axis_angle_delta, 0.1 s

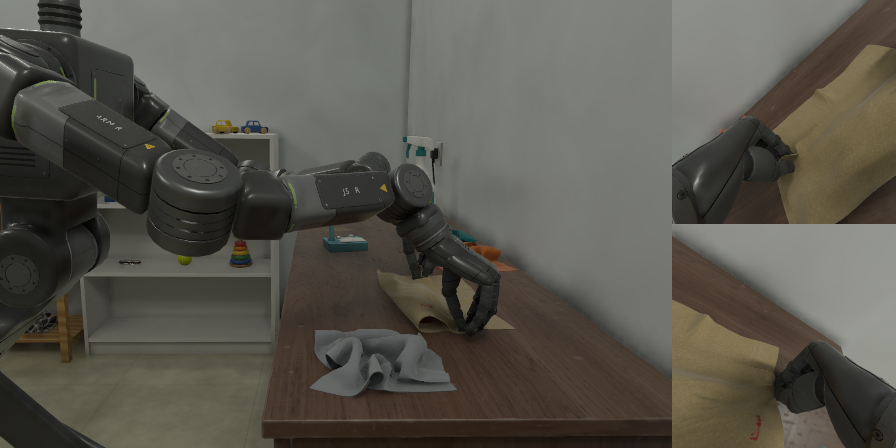R 666 -202 816, 2 0 -100, 98 -21 2, 0, tips 14 36 124, 21 48 125, 4 45 124, -12 47 122, -28 49 110. L 647 64 818, 2 -1 -100, -100 10 -2, 0, tips 15 -38 126, 22 -53 126, 3 -50 127, -13 -47 122, -27 -49 110. Base. Camera 429 -964 1108, 5 98 -18, 100 -4 1

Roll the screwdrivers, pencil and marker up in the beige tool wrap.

right position: -0.1 -0.2 -0.4; rotation: -0.82 0.48 -0.32 0.3; gripper: 0.0; thumb: 0.2 1.3 -0.4; index: -0.1 -0.6 -0.2; middle: 0.0 -0.1 0.0; ring: 0.0 0.0 0.0; little: 0.0 0.0 0.0
left position: 0.0 0.0 0.0; thumb: 0.1 -1.7 -0.6; index: -0.1 0.8 -0.3; middle: 0.1 0.6 -0.3; ring: 0.0 -0.1 0.0; little: 0.0 0.0 0.0
base: 0.0 0.0 0.0
